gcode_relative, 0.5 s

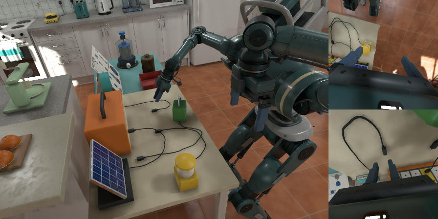R 471 -334 80, 50 3 -86, -5 100 1, 28. L 334 304 386, 0 0 -100, 0 100 0, 110. Base. Camera 630 717 748, -15 -80 -58, -97 24 -8

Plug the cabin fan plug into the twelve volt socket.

T1 G91 G1 X15.4 Y8.9 Z-54.7 A0.0 B0.1 C1.1 S27.8
